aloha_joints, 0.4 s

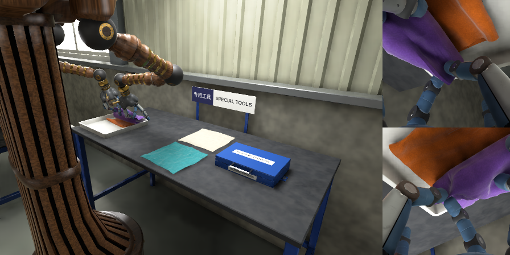R joints -1 65 -101 99 43 -82 86, 517 246 70, 33 12 -94, 88 33 35, 0, tips 0 -11 174, 115 0 177, 0 8 172, -115 0 177. L joints 94 75 -121 129 40 -65 59, 501 448 79, 35 6 -94, -92 -18 -35, 0, tips 0 9 176, 116 0 177, 0 -10 176, -115 0 177. Torso joints 420. Base. Camera -353 -1090 579, 69 63 -36, 68 -74 1
[1.648, 1.309, -2.115, 2.250, 0.693, -1.139, 1.038, 0.00, 0.000, 0.009, 0.176, 0.116, 0.000, 0.177, 0.000, -0.010, 0.176, -0.115, 0.000, 0.177, -0.012, 1.136, -1.770, 1.727, 0.746, -1.428, 1.500, 0.00, 0.000, -0.011, 0.174, 0.115, 0.000, 0.177, 0.000, 0.008, 0.172, -0.115, 0.000, 0.177, 0.420, 0.000, 0.000, 0.000]

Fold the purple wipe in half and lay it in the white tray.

[1.726, 1.279, -2.208, 2.278, 0.560, -1.098, 1.044, 0.00, 0.000, -0.011, 0.162, 0.116, 0.000, 0.176, 0.000, 0.020, 0.153, -0.115, 0.000, 0.177, -0.016, 1.100, -1.825, 1.769, 0.645, -1.432, 1.582, 0.00, 0.000, 0.005, 0.163, 0.115, 0.000, 0.177, 0.000, -0.014, 0.156, -0.115, 0.000, 0.177, 0.419, 0.000, 0.000, 0.000]
